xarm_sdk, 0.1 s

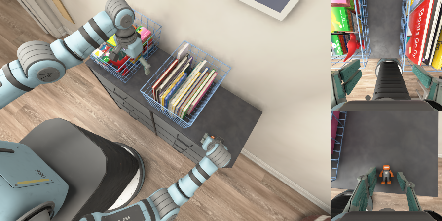R 520 -407 25, 38 3 -92, 8 -100 0, 53. L 541 37 224, 0 0 -100, 0 -100 0, 120. Camera 301 -286 768, 27 18 -94, 59 -80 2
right.set_servo_cartesian([519.9, -406.9, 24.6, -179.9, -22.6, 4.5])
right.set_gripper_position(378)
left.set_servo_cartesian([540.7, 36.7, 224.1, 180.0, -0.1, 0.0])
left.set_gripper_position(850)

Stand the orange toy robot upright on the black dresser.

right.set_servo_cartesian([524.2, -407.6, 19.8, -180.0, -12.2, 4.2])
right.set_gripper_position(376)
left.set_servo_cartesian([541.3, 35.7, 223.5, 180.0, 0.0, 0.0])
